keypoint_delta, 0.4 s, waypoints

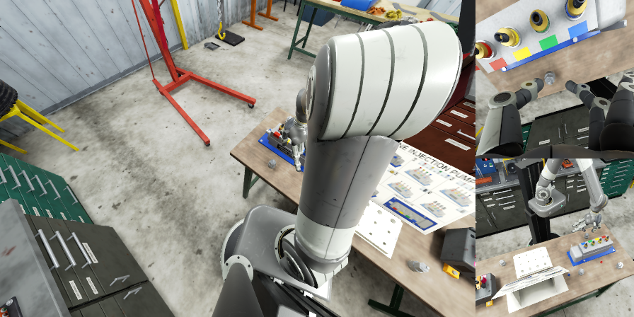R 248 646 420, 1 100 -1, 42 -2 -91, 41, tips 0 -33 176, 30 123 159, 0 31 178, -30 118 163. Base. Camera 819, 0 87 49, 100 0 0

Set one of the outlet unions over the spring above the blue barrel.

R449577486472499490520502516t500499500i500502498m500500500r500504496 B500500500
